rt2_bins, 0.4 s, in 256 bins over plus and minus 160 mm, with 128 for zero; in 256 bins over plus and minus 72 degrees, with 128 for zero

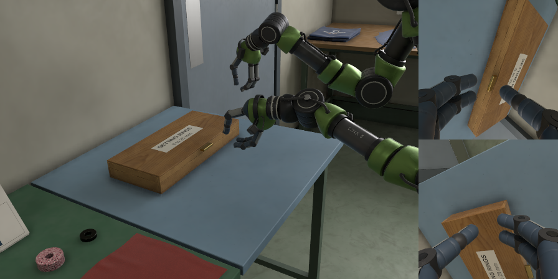R 635 -133 183, 27 0 -96, -93 25 -26, 23, tips 0 -21 145, 12 19 146, -12 20 146. L 492 164 143, 71 0 -71, 69 21 69, 27, tips 0 23 145, 12 -22 146, -12 -21 147. Base. Camera -41 1047 625, 52 -74 -43, -83 -55 -6

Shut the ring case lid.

1 128 128 128 128 128 128 207 128 128 128 128 128 128 128 128 128 128 128 128 128 128 128 200 128 128 128 128 128 128 128 128 128 128 128 128
